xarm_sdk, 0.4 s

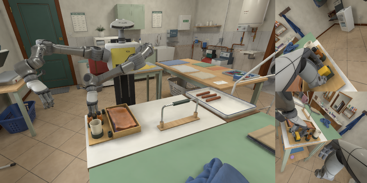R 601 -504 967, 0 0 -100, 70 71 0, 42, tips 14 22 134, 25 80 136, 7 80 136, -11 80 132. L 576 -273 847, 3 -1 -100, -99 -12 -3, 25, tips 15 -27 134, 22 -68 136, 6 -68 135, -12 -67 131. Base. Camera 1399 -105 1344, -90 15 -41, 18 98 -3
right.set_servo_cartesian([601.5, -504.1, 966.9, 180.0, 0.3, 135.5])
right.set_gripper_position(345)
right.move_thumb(13.8, 21.6, 134.3)
right.move_index(24.7, 80.1, 135.7)
right.move_middle(7.0, 79.8, 135.5)
right.move_ring(-11.2, 80.2, 131.5)
left.set_servo_cartesian([575.7, -272.8, 847.4, -178.3, -0.9, -83.2])
left.set_gripper_position(202)
left.move_thumb(14.8, -27.2, 133.6)
left.move_index(22.3, -68.4, 135.7)
left.move_middle(5.8, -67.8, 135.4)
left.move_ring(-11.6, -66.6, 131.2)
base.move(0.0, 0.0, 0.0)

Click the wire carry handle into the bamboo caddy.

right.set_servo_cartesian([601.5, -504.2, 966.9, 180.0, 0.3, 135.5])
right.set_gripper_position(346)
right.move_thumb(14.1, 21.7, 134.3)
right.move_index(24.7, 79.6, 135.7)
right.move_middle(6.9, 79.3, 135.5)
right.move_ring(-11.1, 80.3, 131.5)
left.set_servo_cartesian([575.8, -272.7, 847.5, -178.3, -0.9, -83.2])
left.set_gripper_position(312)
left.move_thumb(14.3, -22.8, 133.8)
left.move_index(24.3, -78.4, 135.7)
left.move_middle(6.8, -77.3, 135.5)
left.move_ring(-11.6, -77.6, 131.2)
